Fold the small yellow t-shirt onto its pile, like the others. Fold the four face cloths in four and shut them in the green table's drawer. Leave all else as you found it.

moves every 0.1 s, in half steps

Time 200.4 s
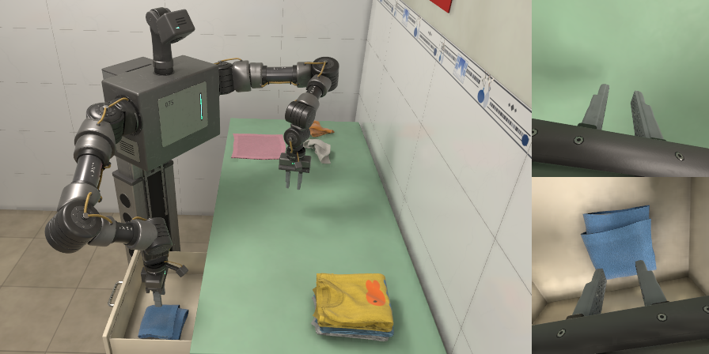C532 R426779505500600500499500400040e392673465 L533735608500600500402500518030e558642656

R492600529e517568522
R492584523
R495558514
R498536504
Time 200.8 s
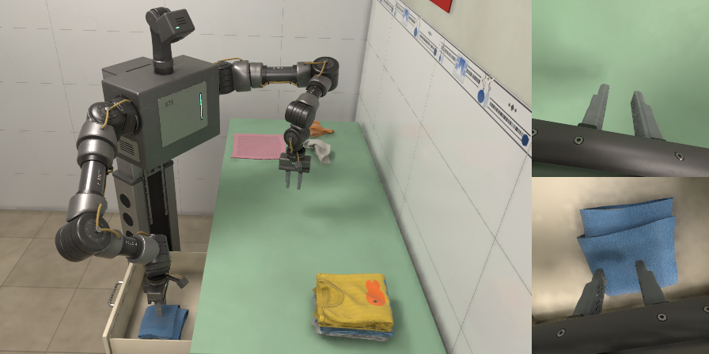C532 R425793509500600500499500400040e394685468 L533735608500600500402500518030e558642656

R500526500
R500526500
R500526500
R499522496
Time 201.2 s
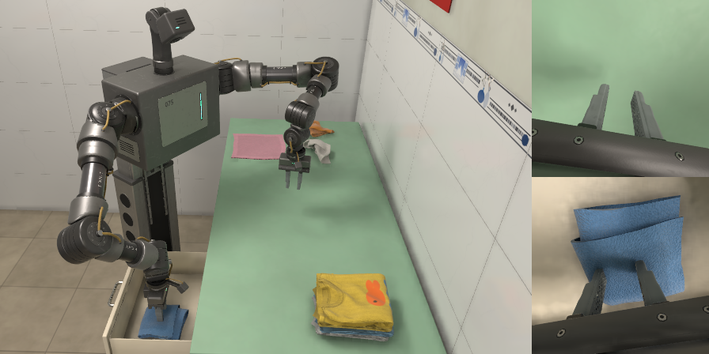C532 R424798509500600500499500400040e394688470 L533735608500600500402500518030e558642656

R501512484
R502502476
R500500470
R500498470
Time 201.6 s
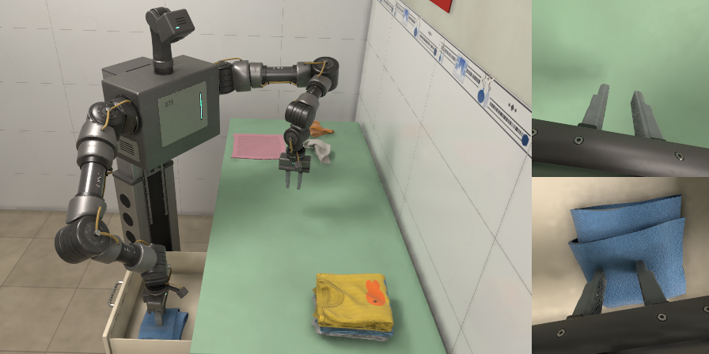C532 R425799504500600500499500400040e393687470 L533735608500600500402500518030e558642656

R498500471
R500500473
R500500473
R500500470
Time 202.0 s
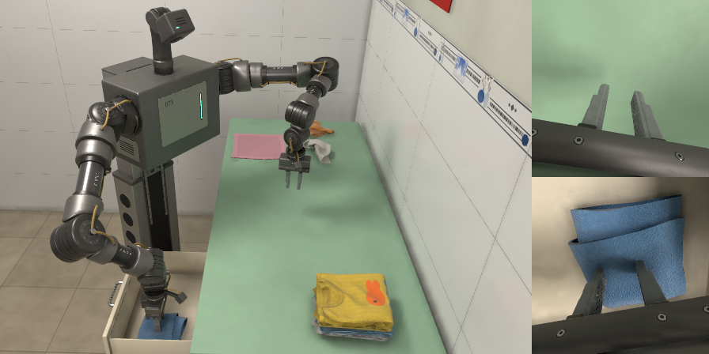C532 R424799500500600500499500400040e391686469 L533735608500600500402500518030e558642656

R500500470
R499488478
R500466487
R500446497
